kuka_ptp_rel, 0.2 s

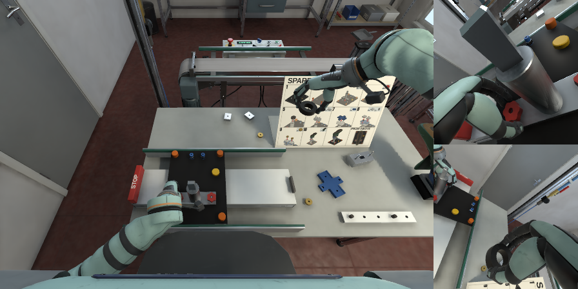R joints 47 72 -38 105 118 -74 -3, 459 -250 342, 0 0 -100, 50 87 0, 38, tips 13 13 104, 18 63 105, 3 64 105. L joints -4 22 -46 123 13 -106 103, 292 130 91, 1 -7 -100, -93 -36 2, 37, tips 12 -15 104, 21 -64 106, 5 -64 105. Torso joints 377. Base. Head 0 54. Camera 75 0 718, 57 0 -82, 0 -100 0

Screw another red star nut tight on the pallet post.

R: PTP_REL {A1 0.17, A2 -0.12, A3 -0.10, A4 -0.03, A5 -0.08, A6 -0.08, A7 0.17}
R: GRIP(23.5)
L: PTP_REL {A1 -2.68, A2 -10.61, A3 3.98, A4 -3.89, A5 -4.23, A6 -9.91, A7 9.78}
L: GRIP(25.9)
L: SET_thumb({thumb_x 0.3, thumb_y -2.7, thumb_z 0.0})
L: SET_index({index_x -0.5, index_y 3.0, index_z 0.0})
L: SET_middle({middle_x 0.0, middle_y 2.6, middle_z 0.0})
